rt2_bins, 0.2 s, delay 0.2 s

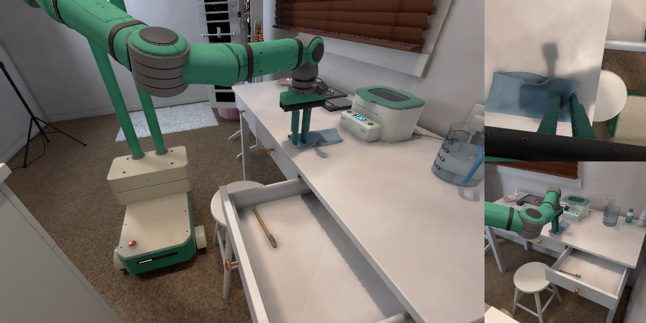R 267 624 119, 0 2 -100, -6 -100 -2, 20. Camera 869 281 505, -80 19 -57, 26 96 -5

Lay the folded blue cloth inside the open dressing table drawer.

0 128 131 128 128 128 128 245
